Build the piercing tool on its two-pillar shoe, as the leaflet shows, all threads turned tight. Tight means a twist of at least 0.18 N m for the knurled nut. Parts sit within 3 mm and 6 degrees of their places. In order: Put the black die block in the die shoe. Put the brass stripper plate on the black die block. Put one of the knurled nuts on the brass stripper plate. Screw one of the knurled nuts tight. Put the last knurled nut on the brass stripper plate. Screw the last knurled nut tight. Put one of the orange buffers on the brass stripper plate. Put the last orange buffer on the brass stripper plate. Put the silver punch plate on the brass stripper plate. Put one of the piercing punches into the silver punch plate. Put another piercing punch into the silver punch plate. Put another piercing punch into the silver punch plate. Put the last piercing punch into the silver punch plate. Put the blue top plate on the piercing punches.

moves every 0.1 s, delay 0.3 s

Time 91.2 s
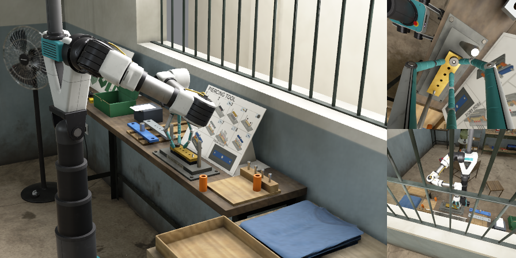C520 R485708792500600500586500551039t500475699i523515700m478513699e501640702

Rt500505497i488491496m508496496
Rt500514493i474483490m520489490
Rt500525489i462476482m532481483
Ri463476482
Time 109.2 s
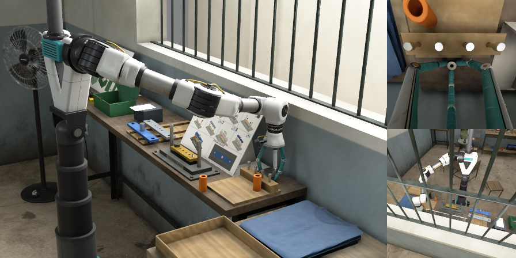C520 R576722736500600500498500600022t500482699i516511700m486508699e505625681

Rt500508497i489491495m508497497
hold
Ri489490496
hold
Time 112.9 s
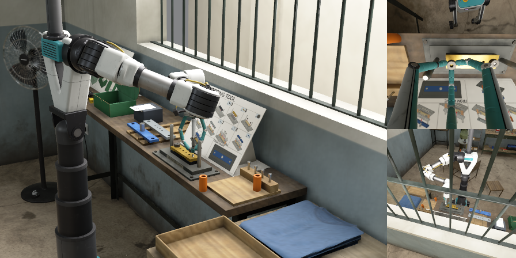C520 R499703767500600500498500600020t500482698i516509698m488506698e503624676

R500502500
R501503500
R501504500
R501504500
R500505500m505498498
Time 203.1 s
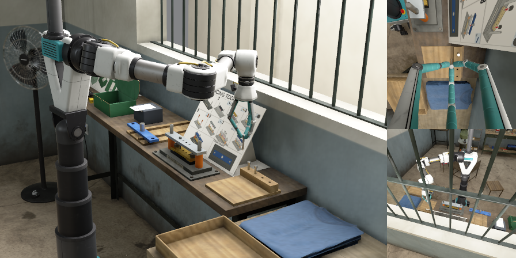C520 R543675742501600500600499501008t500489698i509505699m492505699e501602660

R445487540
R445491541
R445496542
R445500542
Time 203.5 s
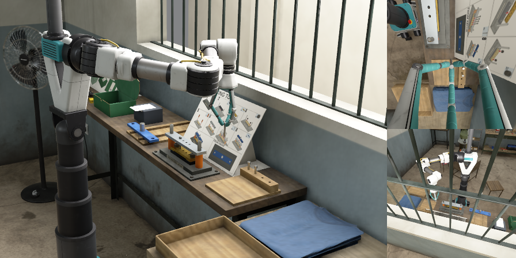C520 R526668755501600500600499501008t500489698i509505699m492505699e504601667

R445506541
R446513540t500510497i487490494m513491494
R451521536e506512538
R460528530500500500500
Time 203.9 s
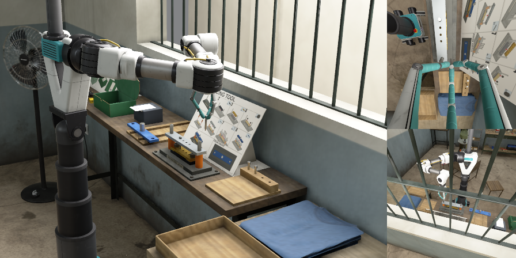C520 R508667770501600500600499501008t500489698i509505699m492505699e509603681

R471530521
R483528511
R492521504
hold
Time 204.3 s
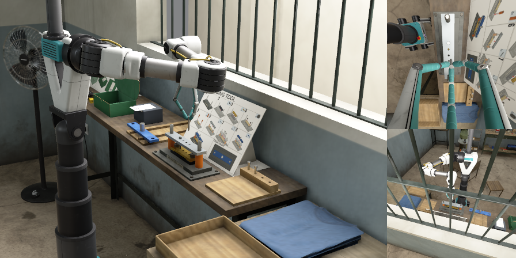C520 R493675782500600500600500501008t500489699i509505699m492505699e510608693

hold
R499500500
hold
hold
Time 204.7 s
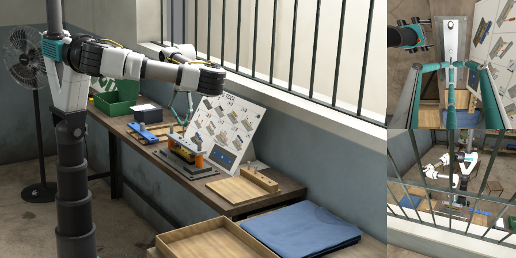C520 R490682784500600500600500501008t500489699i509505699m492505699e510611694

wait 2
R498500500
R498502501
R498504501
R498505501
R498505500
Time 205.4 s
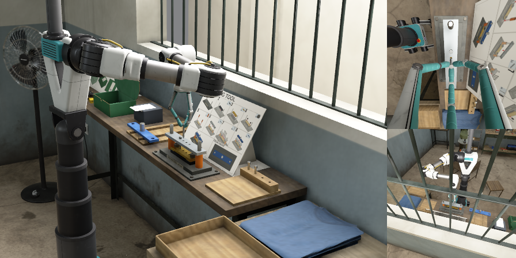C520 R490682783500600500600500501008t500489699i509505699m492505699e510611694

R498506500
R498506500
R498506500500500499500
R498505501
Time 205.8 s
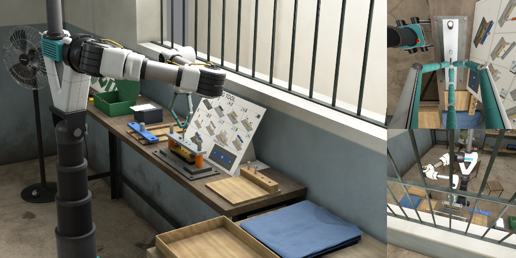C520 R490684784500600500600500501008t500489699i509505699m492505699e510613694

R497505501499500498500
R497505501
R497506501
R498505501
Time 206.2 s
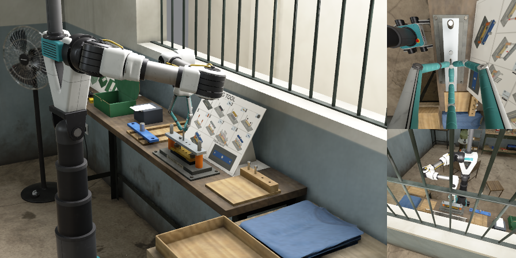C520 R490687784501600500600499501008t500489699i509505699m492505699e510614695

R498506500500500499500
R498506500
R498506500
R499505500
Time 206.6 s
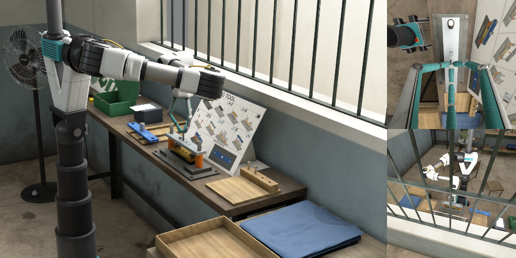C520 R489689784502600499600498501008t500489699i509505699m492505699e510615696

R499505500
R499505500
R499506500
R498506500
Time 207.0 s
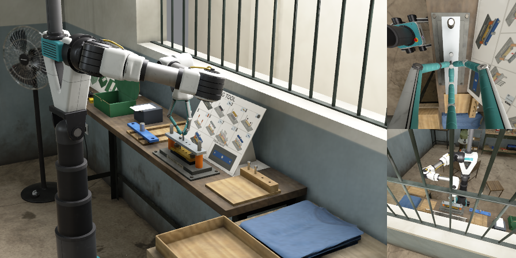C520 R489691784503600499600497501008t500489699i509505699m492505699e509616696

R498506500
R498505501
R499505501
R499505500
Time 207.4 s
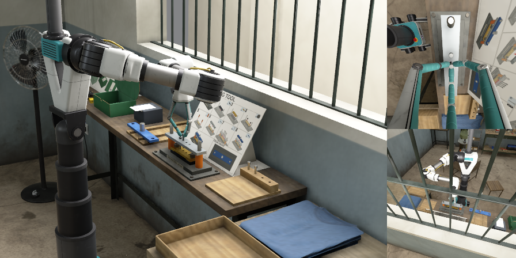C520 R489694784503600499600497501008t500489699i509505699m492505699e509617696

R498506500
R498506500
R498506500
R499504501
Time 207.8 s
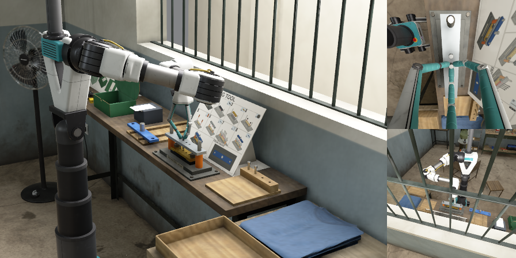C520 R490696784503600499600497501008t500489699i509505699m492505699e509618696

hold
R498499500
hold
hold
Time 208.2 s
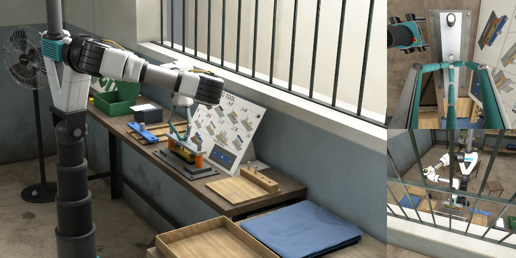C520 R490698784503600499600497501008t500489698i509505699m492505699e509619696

hold
hold
hold
R499499501t500507498i490494496m509493496
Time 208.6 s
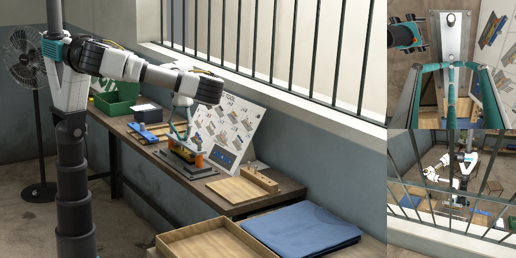C520 R489697784503600499600497501008t500489699i509505699m492505699e509619696

Rt500502499i497498499m503498499
Rt500499500i501500500m499500500
Rt500499500i501500500m499501500
Rt500498500i502501500m499501500
Rt500498500i502501500m498501500
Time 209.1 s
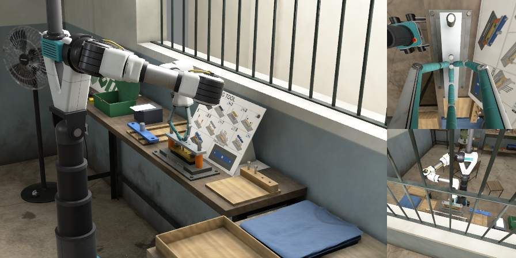C520 R490697784503600499600497501010t500488699i510505699m490505699e509619696

Rt500493500i507504500m493504500
R498499500t500487501i511507501m487508500
Rt500485500
Rt500487500i507504500m495503500
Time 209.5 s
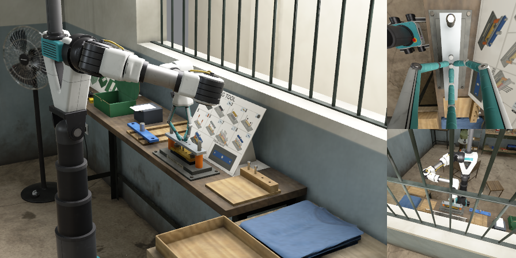C520 R490697784503600499600497501017t500484699i513507699m487507699e509619696

Rt500492500i504502500
Rt500501501i503502500
Rt500505501
Rt500506500
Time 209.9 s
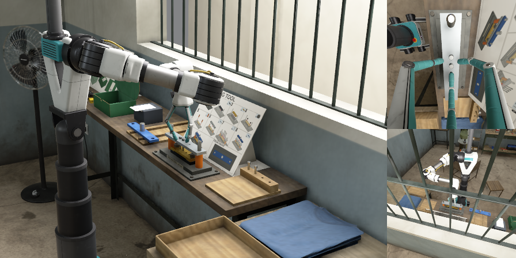C520 R489697784503600499600497501044t500468699i523513699m477513699e509619696

Rt500503500
Rt500504499i495497499m505497499
Rt500509498i489493497m511494497
Rt500513496i484491495m515491495
R500497500t500501500i504502501m495503501
